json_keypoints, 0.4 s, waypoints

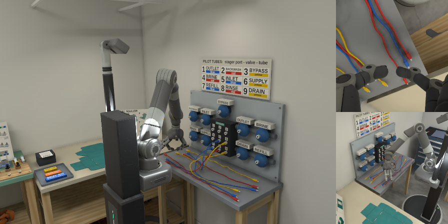R 458 290 102, 5 15 -99, -82 57 4, 15, tips 0 -20 158, 30 125 157, 0 18 160, -30 123 158. Base. Camera -611 -1155 810, 56 80 -23, 81 -58 -4
{"arm": {"points": [451.4, 272.0, 220.6, 472.2, 279.7, 101.3, 443.3, 299.5, 102.7], "thumb": [0.0, -20.0, 157.7], "index": [30.3, 124.9, 156.9], "middle": [0.0, 18.3, 160.1], "ring": [-30.3, 123.1, 158.5]}, "base": [0.0, 0.0, 0.000]}

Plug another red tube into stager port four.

{"arm": {"points": [441.0, 291.0, 209.6, 460.8, 300.5, 90.2, 429.4, 318.4, 92.0], "thumb": [0.0, -20.2, 157.4], "index": [30.3, 124.3, 156.7], "middle": [0.0, 18.9, 159.6], "ring": [-30.3, 125.4, 156.9]}}
